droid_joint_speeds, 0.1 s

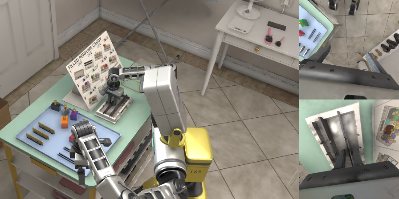R joints 112 105 -122 103 -98 80 -61, 283 -531 800, 0 -1 -100, 88 -47 1, 22. L joints 134 36 -103 100 -53 98 -118, 380 136 1107, 0 0 -100, 0 100 0, 110. Torso joints 337. Base. Camera 297 901 2207, -11 -72 -69, -99 4 12

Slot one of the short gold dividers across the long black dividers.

[0.01, 0.03, 0.16, 0.05, 0.02, 0.17, 0.00, 0.80, 0.00, 0.00, 0.00, 0.00, 0.00, 0.00, 0.00, 0.00, 0.001, 0.000, 0.000, 0.00]
